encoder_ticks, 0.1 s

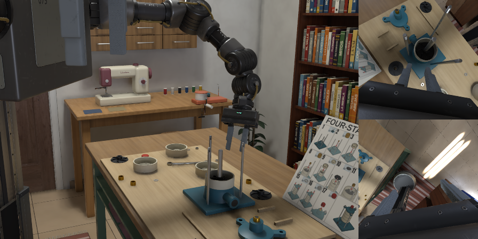R joints -19 135 28 111 -73 39 137, 425 -434 537, 0 0 -100, 0 -100 0, 110. L joints 91 44 -131 79 -36 32 -149, 533 333 167, -10 -46 -88, -98 21 0, 34. Torso joints 932. Base. Camera 622 -880 579, -21 94 -26, 98 22 0
1829,3587,2367,3315,1216,2494,3601,110,3083,2544,560,2951,1636,2416,356,34,932,0,0,2048

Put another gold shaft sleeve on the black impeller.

1828,3587,2368,3316,1217,2494,3602,110,3052,2535,583,2924,1601,2320,390,34,932,0,0,2048
